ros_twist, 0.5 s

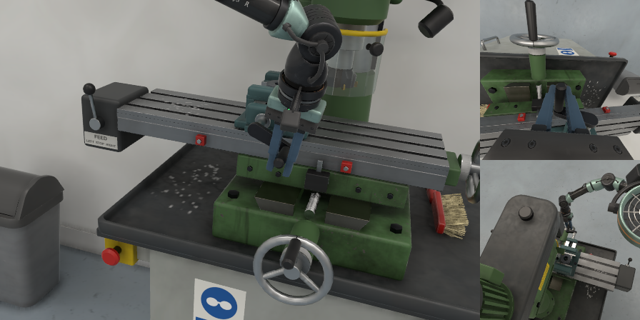R 547 83 219, -17 28 -95, -98 0 17, 18. Camera 676 -627 539, -25 88 -40, 95 30 7

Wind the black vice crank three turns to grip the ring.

twist: {linear: {x: -0.010, y: -0.001, z: -0.021}, angular: {x: 0.00, y: 0.00, z: 0.00}}
gripper: {position: 0.012}
